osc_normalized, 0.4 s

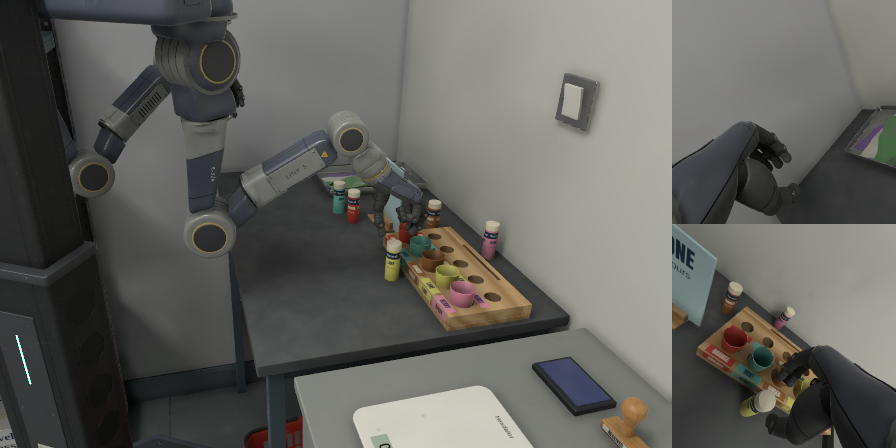R 262 -520 978, 0 -1 -100, 51 -86 1, 44, tips 15 18 124, 23 77 125, 6 76 125, -10 40 67, -21 39 59. L 567 -42 1111, 41 -21 -89, -91 -3 -41, 28, tips 15 -25 125, 21 -68 126, 4 -68 125, -12 -69 121, -27 -71 109. Base. Camera -696 -636 1451, 87 22 -44, 26 -97 3

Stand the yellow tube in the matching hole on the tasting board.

[0.016, 0.018, -0.180, 0.000, 0.000, 0.000, 0.08, 0.000, 0.000, 0.000, 0.000, 0.000, 0.000, 0.000, 0.000, 0.000, 0.000, 0.000, -0.007, 0.000, 0.000, 0.000, -0.001, 0.000, 0.000, 0.000, 0.000, 0.000, 0.41, 0.000, 0.000, 0.000, 0.000, 0.000, 0.000, 0.000, 0.000, 0.000, 0.000, 0.000, 0.000, 0.000, 0.000, 0.000, 0.000, 0.000, 0.000]
